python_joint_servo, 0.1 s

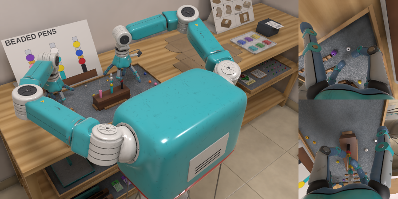R joints 108 41 -90 95 109 -79 -52, 460 -81 134, 0 0 -100, -57 82 0, 16, tips 0 -15 111, 83 0 118, 0 14 111, -84 0 118. L joints 88 40 -79 66 -86 84 55, 586 193 51, 0 -1 -100, 98 20 -1, 23, tips 0 18 111, 93 0 111, 0 -18 111, -93 0 112. Torso joints 337. Base. Camera -418 564 930, 56 -52 -65, -65 -76 6
right.servo_j([1.892, 0.721, -1.565, 1.654, 1.896, -1.373, -0.910])
right.gripper.move(0.016)
right.move_thumb(0.000, -0.015, 0.111)
right.move_index(0.083, 0.000, 0.118)
right.move_middle(0.000, 0.014, 0.111)
right.move_ring(-0.084, 0.000, 0.118)
left.servo_j([1.535, 0.702, -1.370, 1.149, -1.497, 1.463, 0.955])
left.gripper.move(0.023)
left.move_thumb(0.000, 0.018, 0.111)
left.move_index(0.093, 0.000, 0.111)
left.move_middle(0.000, -0.018, 0.111)
left.move_ring(-0.093, 0.000, 0.112)
torso.move(0.337)
base.move(0.000, 0.000, 0.000)

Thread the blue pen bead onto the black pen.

right.servo_j([1.930, 0.738, -1.524, 1.627, 1.940, -1.439, -0.941])
right.gripper.move(0.024)
right.move_thumb(0.000, -0.019, 0.111)
right.move_index(0.094, 0.000, 0.110)
right.move_middle(0.000, 0.018, 0.111)
right.move_ring(-0.093, 0.000, 0.111)
left.servo_j([1.536, 0.703, -1.370, 1.150, -1.497, 1.463, 0.955])
left.move_thumb(0.000, 0.019, 0.111)
left.move_index(0.097, 0.000, 0.107)
left.move_middle(0.000, -0.019, 0.111)
left.move_ring(-0.096, 0.000, 0.109)
